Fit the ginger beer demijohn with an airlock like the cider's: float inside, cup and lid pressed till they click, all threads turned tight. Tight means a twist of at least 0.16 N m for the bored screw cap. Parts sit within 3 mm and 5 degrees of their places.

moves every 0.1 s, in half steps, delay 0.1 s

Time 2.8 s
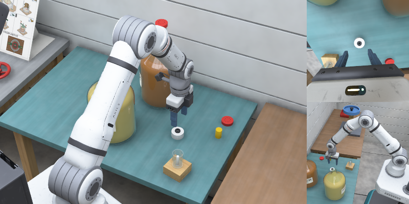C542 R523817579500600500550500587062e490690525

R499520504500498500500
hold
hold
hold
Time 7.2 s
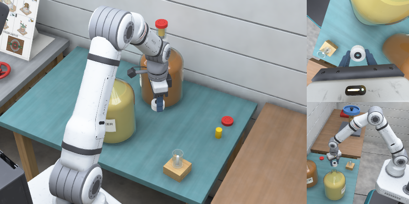C542 R502794578500600500473500596045e473673512

R467436492500464500500
R465436492500462500500
R464436494500462502500
R462438497500462502500
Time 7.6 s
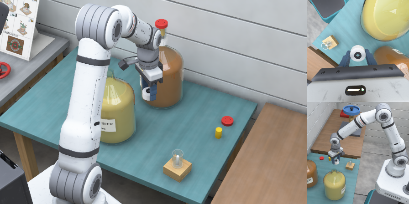C542 R494778576500600500444500583045e467667504

R457442500500462500500
R452444501500462500500
R448448504500462500500
R445452508500464500500
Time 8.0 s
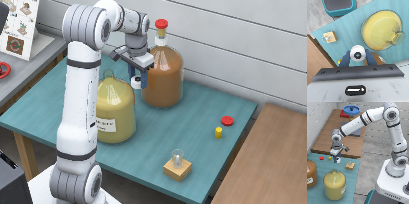C542 R483766576500600500422500563045e461663497

R442454509500464502500
R442458509500464502500
R449468508500468500500
R455476508500474500500
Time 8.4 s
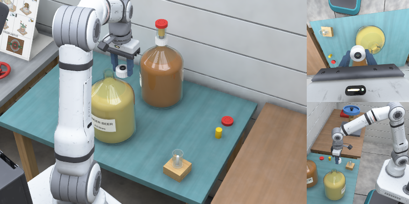C542 R472757578500600500410500543045e456661494

R464488506500484500500
R474498506
R487502503
hold
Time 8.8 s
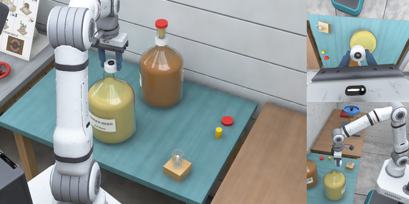C542 R465755579500600500406500534045e454661493

R500500500
hold
hold
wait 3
R493508519
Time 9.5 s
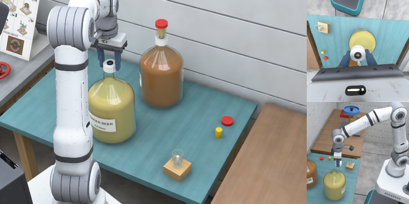C542 R465755579500600500406500534045e454661494

R489518537
R488524542
R490524533
R493522519
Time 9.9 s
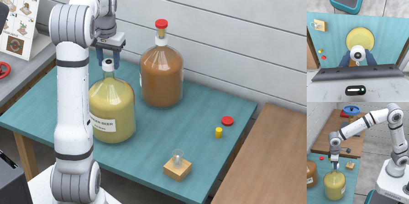C542 R463759586500600500406500534045e454664502

R496520509
R499516504500508500500
R500514500500518500500
R500514500500526500500
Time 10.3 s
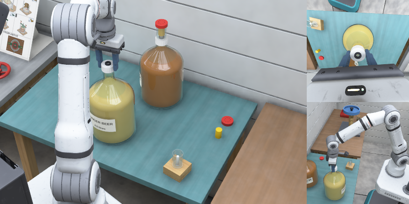C542 R462764588500600500408500538045e454666504

R500514500500532500500
R500514500500534500500
R500516500500534500500
R500520500500534500500
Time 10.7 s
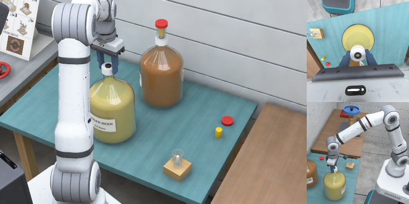C542 R462766588500600500419500559045e455666506

R500512498500532500500
R500508500500520500500
hold
hold
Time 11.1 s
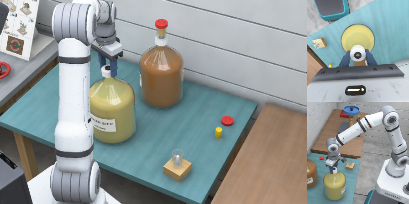C542 R462768588500600500432500573045e455666506

R500508500500546500500
R500508500500590500500
R500508500500606500500
R500508500500608500500
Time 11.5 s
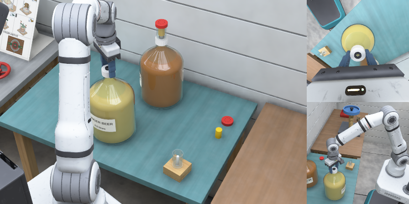C542 R462768588500600500468500595045e455666506

R500508500500610500500
R500508500500610500500
R500508500500610500500
R500508502498608500500
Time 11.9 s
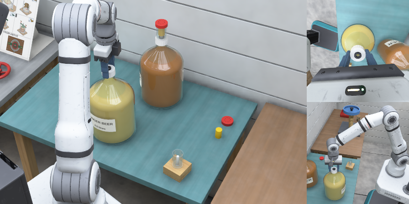C542 R462768588500600500557500582045e455666506

R500506502498608500500
R500506502500610500500
R500506502500610500500
R501506502500608500500
